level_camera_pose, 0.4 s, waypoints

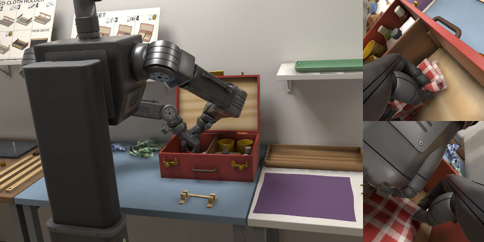R -4 618 1577, 0 100 0, -96 0 28, 0, tips 12 29 105, 16 41 105, 7 41 105, -9 36 47, -18 35 42. L -19 617 1491, -14 99 4, -95 -14 28, 0, tips 12 -29 105, 20 -42 105, 6 -41 106, -9 -36 47, -18 -35 43. Base. Camera 1468, -2 29 96, 100 8 0
R499654644500600500404500528000t500500500i500500500m500500500r500500500l500500500 L495654623486599504405486528000t500500500i500500500m500500500r500500500l500500500 B500500500

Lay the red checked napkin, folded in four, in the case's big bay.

R493661646500600500404500528000t503526489i500488495m497490494l501499501 L489661625484599505406483528000t503475489i497510495m497512493
